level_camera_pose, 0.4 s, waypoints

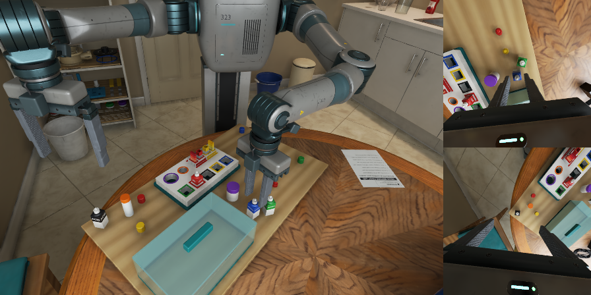R -306 368 436, 0 100 0, 98 0 -19, 128. L 108 533 477, 0 100 0, 65 0 -76, 40. Camera 1382, 2 61 79, 100 -3 0
R423592359500600500598500481128 L527633369500600500565500424040

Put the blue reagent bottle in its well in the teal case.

R424592359 L527643369500600500565500424040
